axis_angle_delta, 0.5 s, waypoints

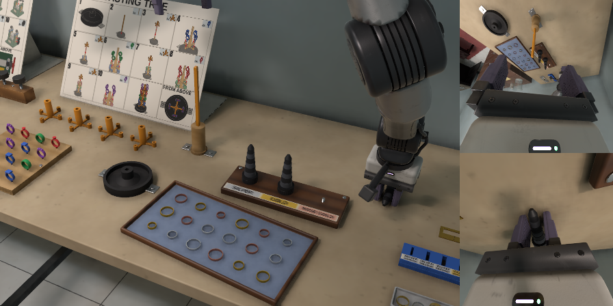R 187 -470 15, 18 -4 -98, 18 98 0, 26. L 279 14 319, -20 -18 -96, 67 -74 0, 94. Base. Camera -669 -430 670, 77 27 -57, 34 -94 0

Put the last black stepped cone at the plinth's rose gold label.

right position: -0.1 -0.1 1.1; rotation: 0.04 0.52 0.86 2.3; gripper: 0.0
left position: 0.0 0.0 0.0
base: 0.0 0.0 0.0
